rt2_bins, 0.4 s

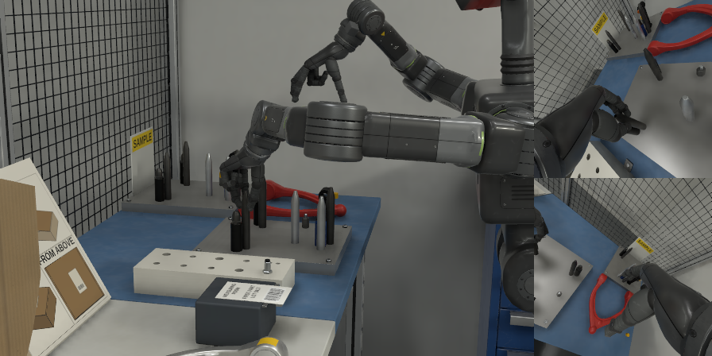R 453 -275 315, 0 0 -100, 100 -1 0, 96, tips 15 -12 123, 24 105 124, 6 106 125, -10 40 71, -22 38 62. L 556 31 126, 2 -1 -100, -76 65 -2, 9, tips 14 -34 124, 24 -56 125, 6 -60 125, -10 -43 56, -22 -42 51. Base. Camera 157 1599 562, 21 -95 -23, -98 -22 0

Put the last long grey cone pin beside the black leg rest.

0 129 168 113 127 128 142 46 128 137 129 128 115 129 128 118 128 128 128 125 128 129 128 128 128 127 128 128 128 230 127 141 132 130 121 130 128 122 130 128 128 128 128 128 128 128 128 128
